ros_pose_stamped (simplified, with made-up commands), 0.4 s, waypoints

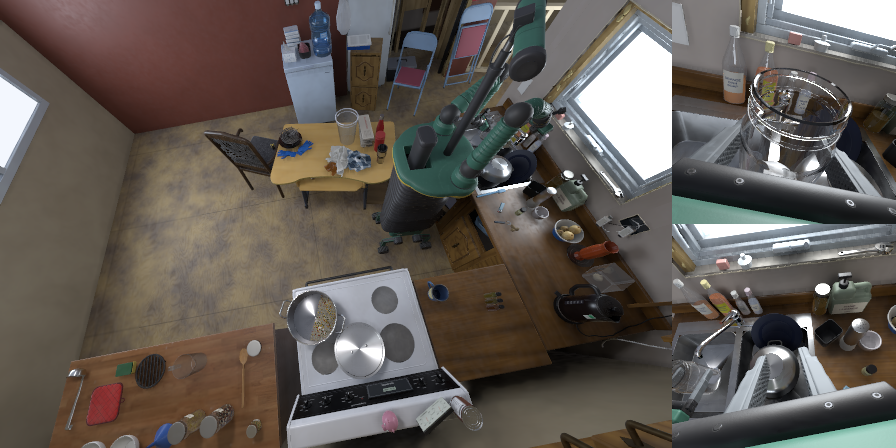R 519 -1 487, 60 15 -79, 26 -97 1, 40. L 534 322 232, 91 0 -42, 0 -100 1, 91. Base. Camera -648 -866 1528, -2 40 -92, 99 -9 -7
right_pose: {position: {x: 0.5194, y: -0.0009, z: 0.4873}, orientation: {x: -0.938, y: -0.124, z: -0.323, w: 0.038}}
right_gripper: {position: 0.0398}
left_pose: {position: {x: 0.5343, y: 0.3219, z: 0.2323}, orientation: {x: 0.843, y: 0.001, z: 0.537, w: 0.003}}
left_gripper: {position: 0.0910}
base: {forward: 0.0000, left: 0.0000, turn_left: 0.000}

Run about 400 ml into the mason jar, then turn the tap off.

right_pose: {position: {x: 0.5164, y: -0.0040, z: 0.4887}, orientation: {x: -0.937, y: -0.123, z: -0.325, w: 0.039}}
left_pose: {position: {x: 0.5316, y: 0.3189, z: 0.2350}, orientation: {x: 0.843, y: 0.001, z: 0.538, w: 0.001}}
left_gripper: {position: 0.0809}
base: {forward: 0.0331, left: 0.0289, turn_left: 0.104}
